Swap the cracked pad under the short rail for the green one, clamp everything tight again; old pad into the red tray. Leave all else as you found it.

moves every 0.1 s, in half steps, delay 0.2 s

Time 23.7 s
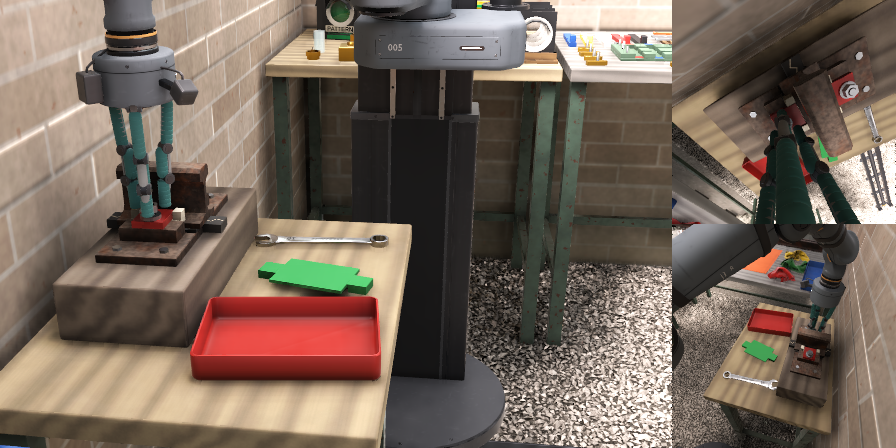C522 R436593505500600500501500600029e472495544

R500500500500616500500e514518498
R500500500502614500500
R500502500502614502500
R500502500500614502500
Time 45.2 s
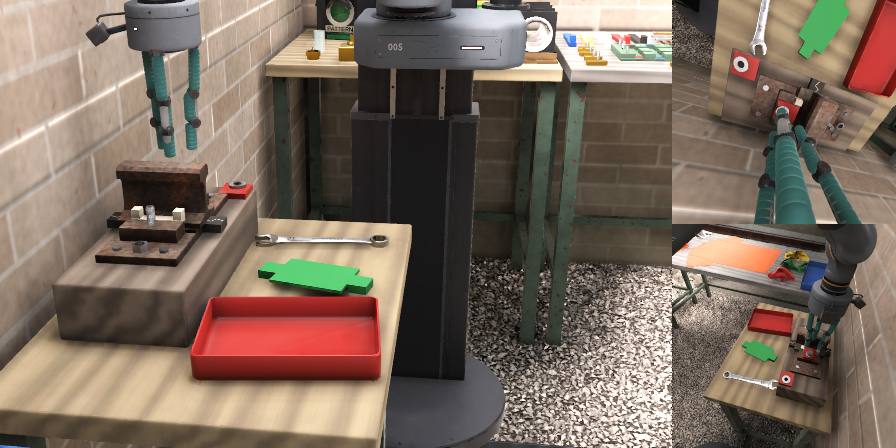C522 R440583533500600500578500438033e482478560

R498536500
R502528500
R502522500500500500477
R500512500
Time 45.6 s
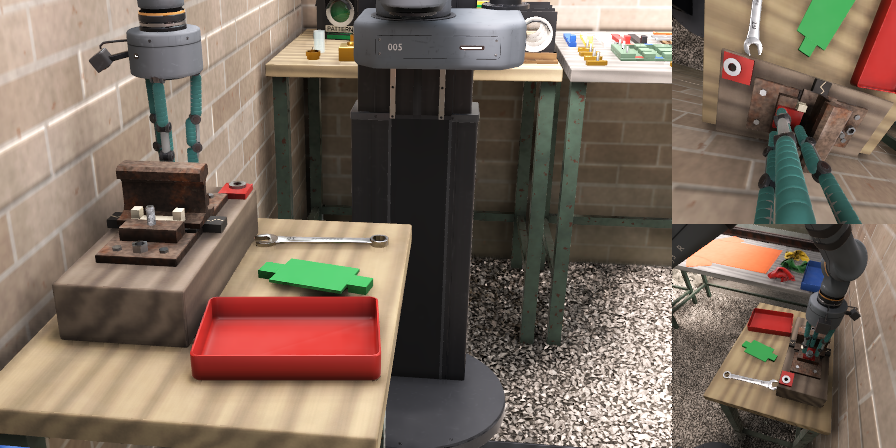C522 R440591533500600500578500437033e480482558

hold
hold
hold
hold
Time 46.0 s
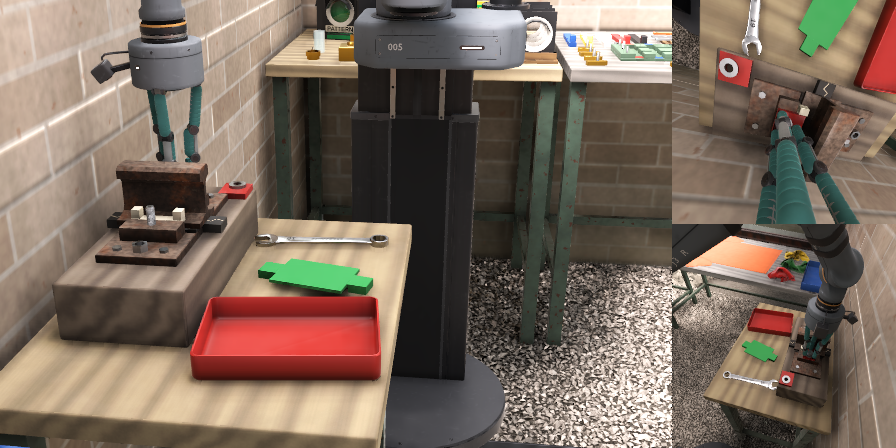C522 R440594533500600500578500437020e479484558

hold
R502500498500500500492
R502500498500492500500
R502498498500452500500
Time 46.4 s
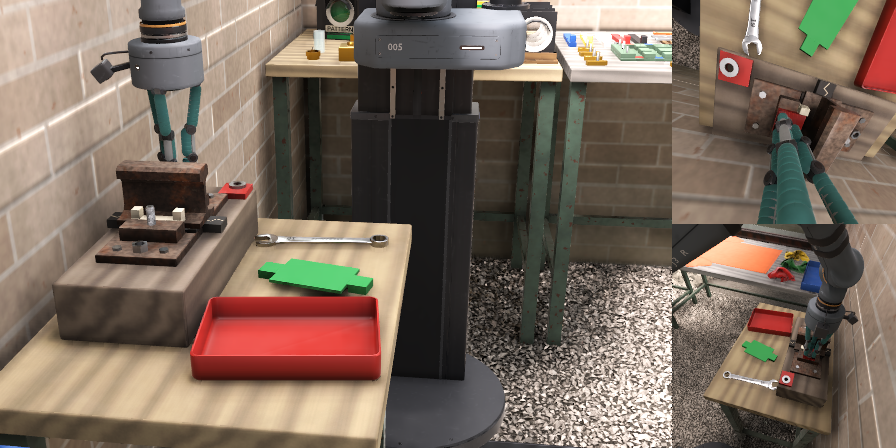C522 R440594533500600500578500437017e479484558

R500498498500408500500
R500498498498388500500
R500498498498386500500
R500498498500386500500
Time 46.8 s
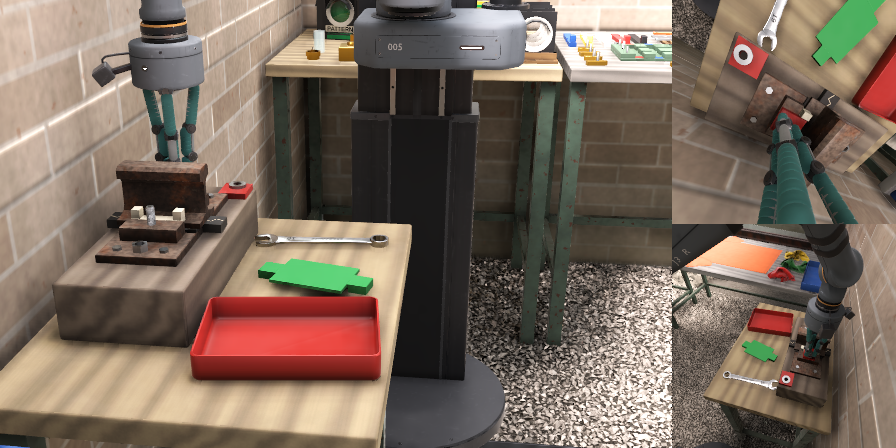C522 R440594533500600500598500478017e478482558

R500498498500386500500
R500498498500386500500
R500498498500384498500
R500498498500388498500
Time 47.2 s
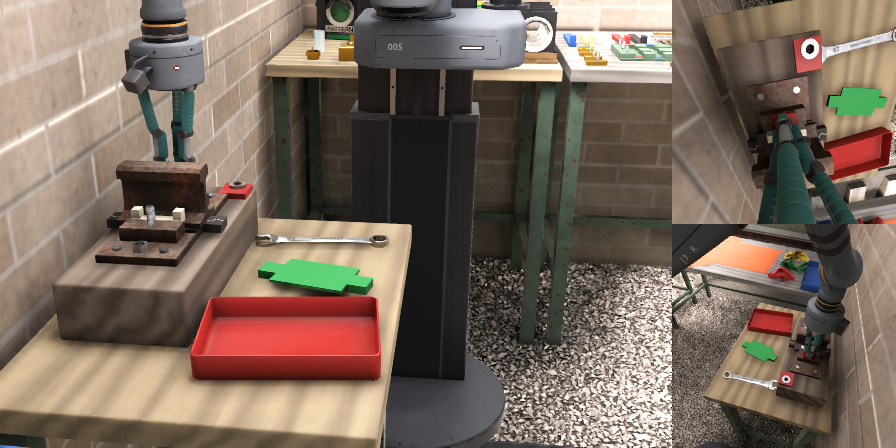C522 R440594533499600500586501551017e477481558

R500498498498388500500
R500498498498384500500
R500498498500386500500
R500498498500386500500
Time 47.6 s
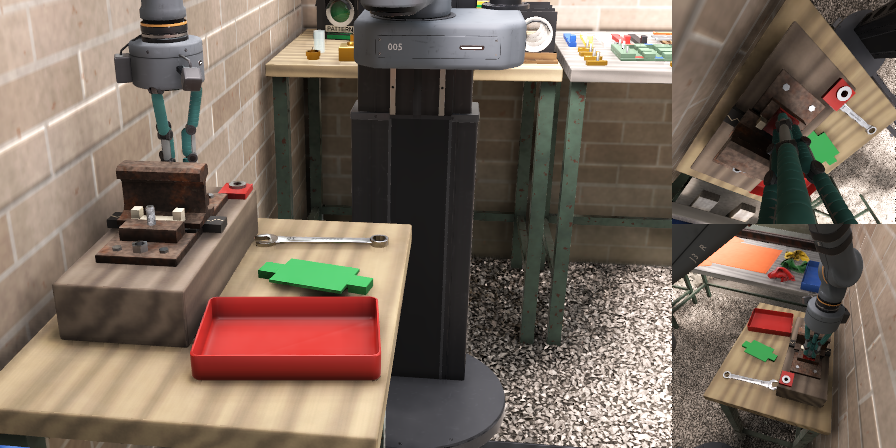C522 R440594533499600500517500599017e475479558

R500498498500388498500
R500498498500388498500
R500500498500386500500
R500500498500386500500
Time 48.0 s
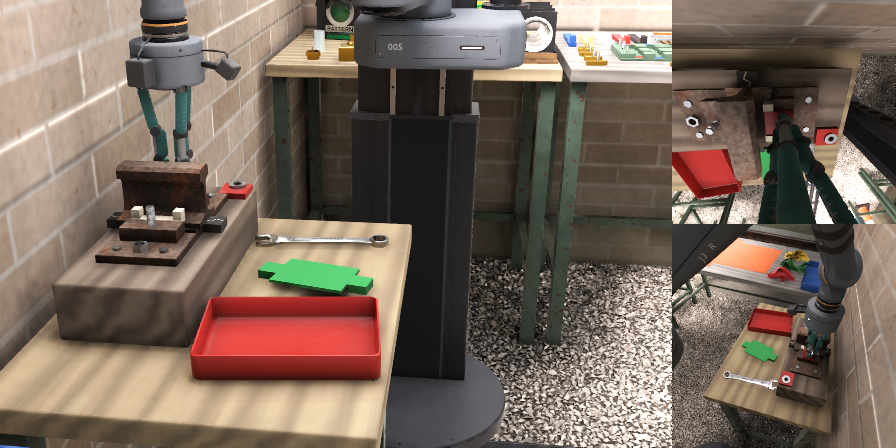C522 R440594533500600500436500577017e473478559

R500500498500384500500
R500500498500384500500
R500500498500386500500
R500500498500386500500
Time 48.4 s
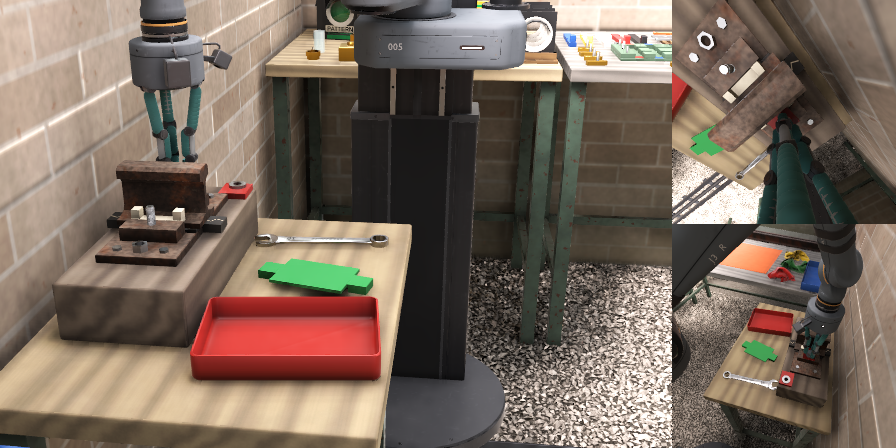C522 R440594533500600500401500490017e470477560

R500500498500386500500
R500500498500386500500
R500500498500396500500
R500500498500434500500
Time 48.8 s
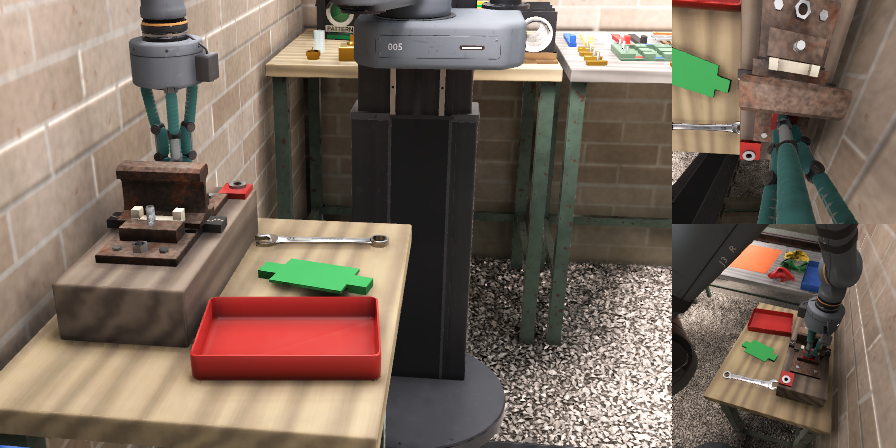C522 R440594534500600499435499424017e469476561

hold
hold
hold
R500500500500500500500
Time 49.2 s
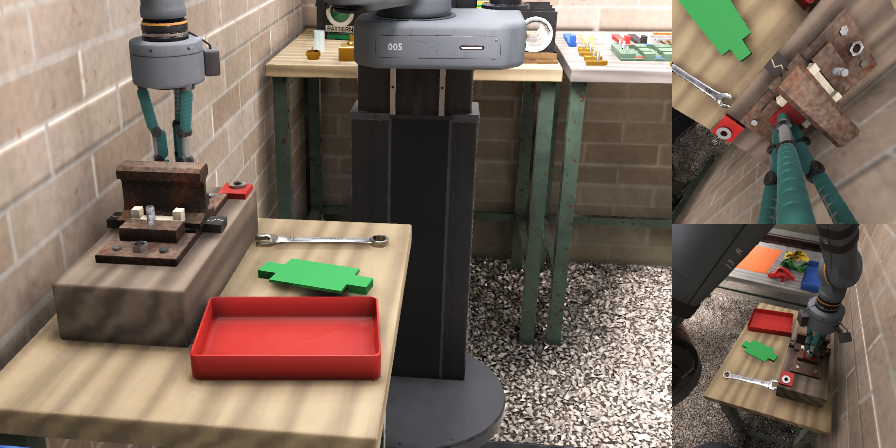C522 R440594534500600499481499402017e468476561

hold
hold
hold
R500500498500550500511
R500500498500598500500
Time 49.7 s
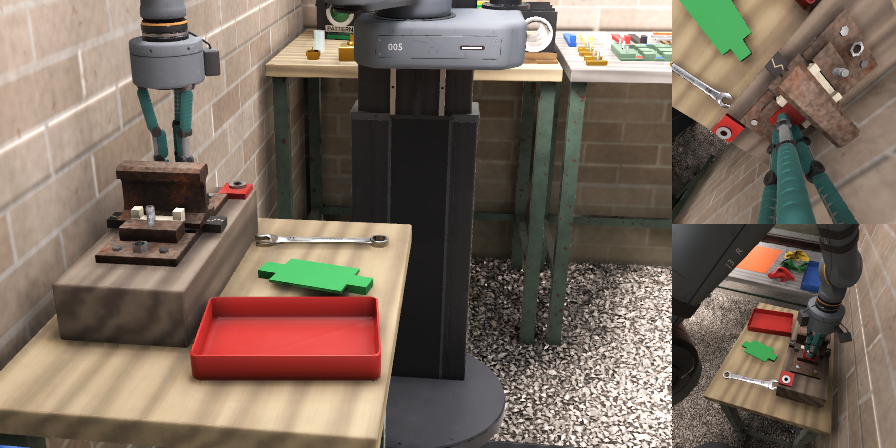C522 R440594534500600499481499402017e468476561

R500500498500616500500
R500500500500616500500
R500500502500616500500
R500500502500614500500
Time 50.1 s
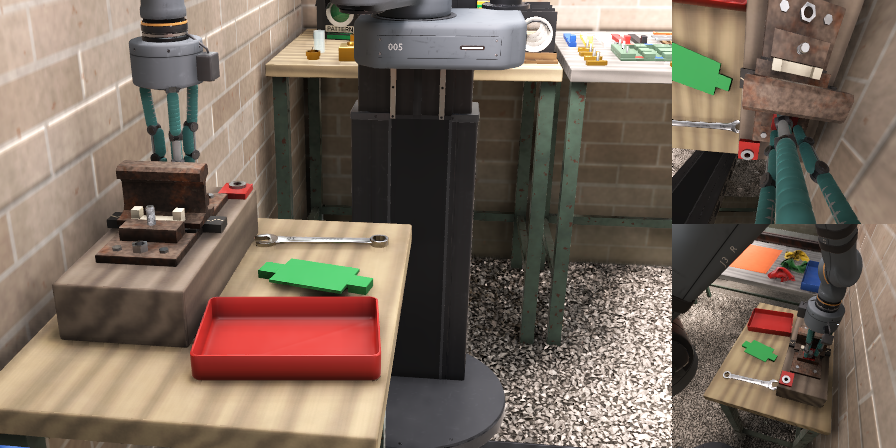C522 R440594533500600499416499446029e469477560

R500500500500616500500
R500500500500614500500
R500500500500614500500
R500500500500614500500
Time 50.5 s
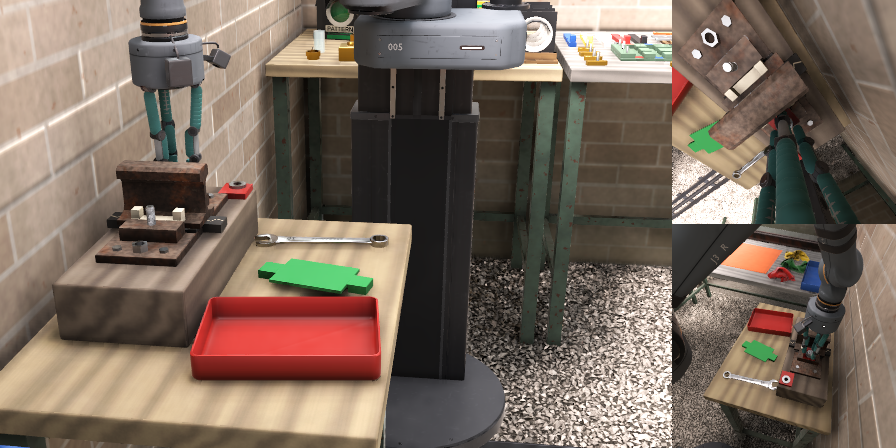C522 R440594533500600499402500518029e471477560

R502500500500612500500
R500500500500614500500
R500500500500616500500
R500500502502616500500
